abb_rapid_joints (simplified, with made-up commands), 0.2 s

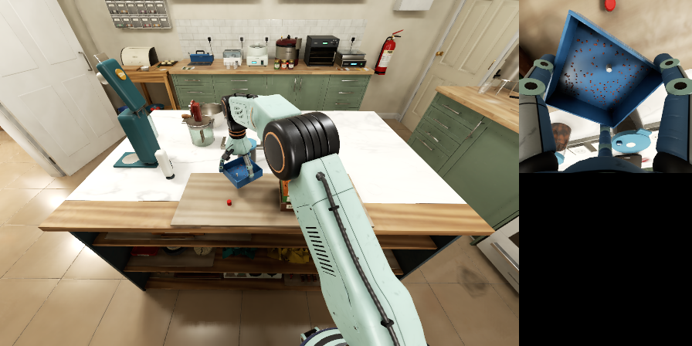R joints -2 40 59 0 74 -13, 618 22 130, 0 0 -100, 97 25 0, 136, tips 0 -75 149, 66 38 148, -66 37 148. Torso joints 282. Base. Camera 49 178 629, 68 -29 -67, -39 -92 0
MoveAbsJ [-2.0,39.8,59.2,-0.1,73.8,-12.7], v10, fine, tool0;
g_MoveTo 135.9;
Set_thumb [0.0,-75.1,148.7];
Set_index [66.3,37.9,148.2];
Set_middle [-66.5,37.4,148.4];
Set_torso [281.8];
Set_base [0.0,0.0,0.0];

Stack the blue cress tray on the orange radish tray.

MoveAbsJ [-1.1,38.1,60.4,-0.1,74.9,-4.6], v100, fine, tool0;
g_MoveTo 120.6;
Set_thumb [0.0,-67.3,150.7];
Set_index [51.6,31.4,152.1];
Set_middle [-52.6,30.4,151.9];
